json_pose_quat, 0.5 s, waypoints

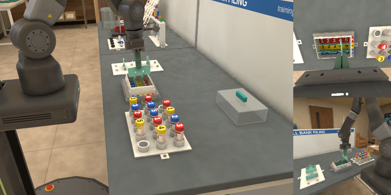R 421 112 138, 6 1 -100, 4 -100 0, 1. Base. Camera 288 -889 502, 14 88 -46, 98 -18 -3
{"arm": {"position": [0.421, 0.112, 0.138], "rotation": [0.003, -0.999, -0.022, -0.031], "gripper": 0.001}, "base": [0.000, 0.000, 0.000]}

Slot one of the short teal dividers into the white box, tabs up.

{"arm": {"position": [0.424, 0.104, 0.113], "rotation": [-0.002, -0.999, -0.003, -0.033], "gripper": 0.000}}
